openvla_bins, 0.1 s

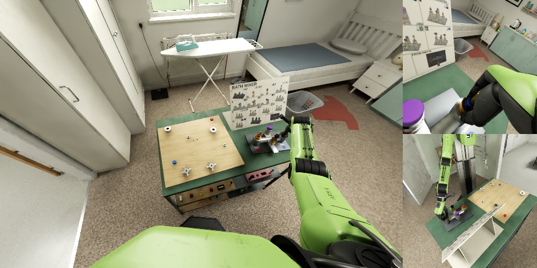R 513 -5 818, -7 52 85, 82 -46 34, 15, tips 14 24 125, 16 64 126, 7 45 69, -10 41 62. Base. Camera 734, 0 -60 -80

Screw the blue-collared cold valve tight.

128 128 128 128 128 128 57 126 128 128 129 128 128 128 128 128 128 128 128 128 128 128
